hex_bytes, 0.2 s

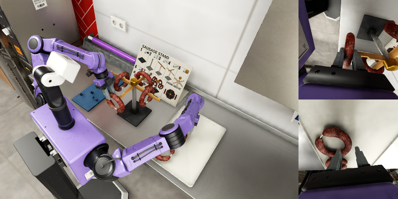R 256 1032 668, -12 95 -29, 93 0 -38, 42. L -177 815 741, 26 95 -19, 60 0 80, 28. Base. Camera 1104, 3 75 66, 100 -4 0

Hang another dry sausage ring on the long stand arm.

8008008008008008008C4800800800800800800FFF800800800
